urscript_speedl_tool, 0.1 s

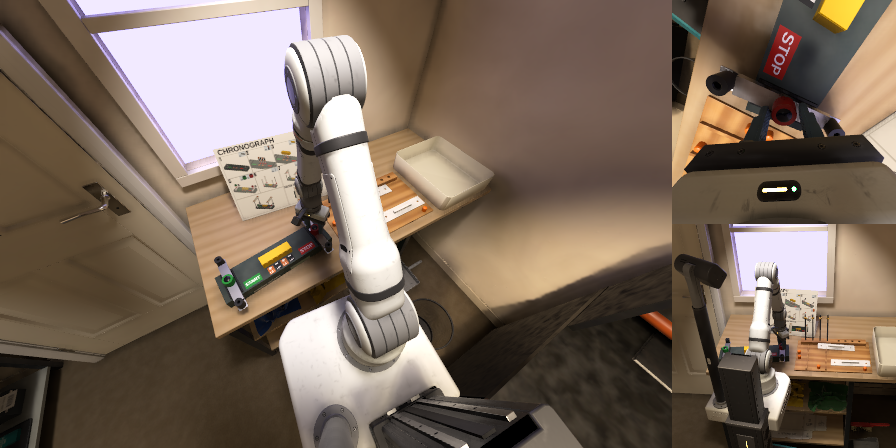R -80 693 488, 0 100 0, -92 0 39, 42. Base. Head -23 54. Camera 776, 0 81 59, 100 0 0

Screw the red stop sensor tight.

speedl(in_tool([0.000, 0.002, -0.007, 0.00, 0.00, -1.54]), a=5)
rq_move(159)
set_base([0.000, 0.000, 0.00])
set_head([0.00, 0.00])
